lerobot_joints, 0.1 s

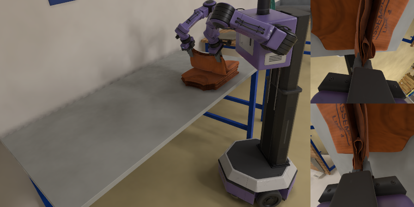R joints 120 66 54 119 -35 -128 -37, 371 -334 975, -32 -28 -91, 68 60 -42, 9. L joints 121 -6 69 107 -28 -49 51, 226 -168 975, -31 -28 -91, -68 -60 42, 9. Torso joints 765. Base. Camera 657 1282 1557, 1 -87 -50, -99 6 -13
{"right_j1.pos": 119.7, "right_j2.pos": 66.2, "right_j3.pos": 54.3, "right_j4.pos": 119.3, "right_j5.pos": -34.8, "right_j6.pos": -128.1, "right_j7.pos": -37.0, "right_grip.pos": 10, "left_j1.pos": 121.3, "left_j2.pos": -6.1, "left_j3.pos": 68.9, "left_j4.pos": 107.4, "left_j5.pos": -28.3, "left_j6.pos": -49.2, "left_j7.pos": 50.6, "left_grip.pos": 10, "t1.pos": 765.1, "forward.pos": 0.0, "left.pos": 0.0, "turn_left.pos": 0.0}

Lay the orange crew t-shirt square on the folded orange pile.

{"right_j1.pos": 118.7, "right_j2.pos": 63.2, "right_j3.pos": 53.9, "right_j4.pos": 117.3, "right_j5.pos": -34.0, "right_j6.pos": -127.8, "right_j7.pos": -36.7, "right_grip.pos": 6, "left_j1.pos": 119.2, "left_j2.pos": -4.5, "left_j3.pos": 68.3, "left_j4.pos": 107.6, "left_j5.pos": -28.6, "left_j6.pos": -48.7, "left_j7.pos": 48.7, "left_grip.pos": 5, "t1.pos": 765.1, "forward.pos": 0.0, "left.pos": 0.0, "turn_left.pos": 0.0}
